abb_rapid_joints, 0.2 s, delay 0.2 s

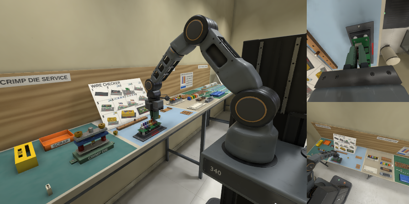R joints 87 32 103 0 44 87, 82 -459 74, -1 0 -100, -11 99 0, 8. Torso joints 467. Base. Camera 572 111 366, -63 -74 -26, -76 65 -3
MoveAbsJ [87.1,32.2,103.3,-0.5,44.3,86.6], vmax, fine, tool0;
g_MoveTo 8.4;
Set_torso [467.4];
Set_base [0.0,0.0,0.0];

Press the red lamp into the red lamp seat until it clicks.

MoveAbsJ [87.1,34.7,103.1,-0.5,42.0,86.7], vmax, fine, tool0;
g_MoveTo 0.0;
Set_base [0.1,0.0,0.0];
